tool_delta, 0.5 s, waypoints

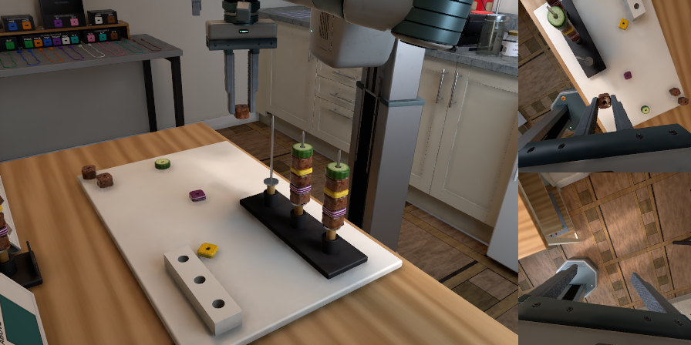R -213 202 1633, 0 100 0, -8 0 100, 128. L -32 293 867, 0 100 0, -97 0 -23, 30. Base. Camera 496, 1 46 89, 100 -1 0

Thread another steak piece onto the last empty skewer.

R500500500 L599464449500501461498 B500500500
